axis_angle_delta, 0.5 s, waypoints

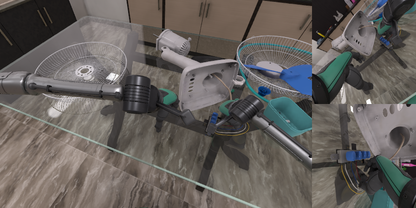R 522 -195 2, 6 -48 -88, 88 44 -18, 5, tips 17 32 106, 18 61 108, 7 43 74, -10 40 66, -21 39 60. L 416 52 120, -1 0 -100, -95 32 1, 80, tips 15 1 124, 23 -94 125, 6 -95 125, -10 -40 66, -21 -39 60. Camera 128 16 543, 62 14 -77, 20 -98 -2

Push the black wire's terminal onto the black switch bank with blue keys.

right position: -0.2 0.2 0.0; rotation: -0.52 0.85 -0.04 0.1; gripper: 0.3; thumb: 0.0 0.3 0.0; index: -0.1 -0.2 0.0; middle: 0.0 0.0 0.0; ring: 0.0 0.0 0.0; little: 0.0 0.0 0.0
left position: 0.0 0.0 0.0; gripper: 8.0; thumb: 0.0 0.1 0.0; index: 0.0 -0.1 0.0; middle: 0.1 -0.1 0.0; little: 0.0 0.0 0.0
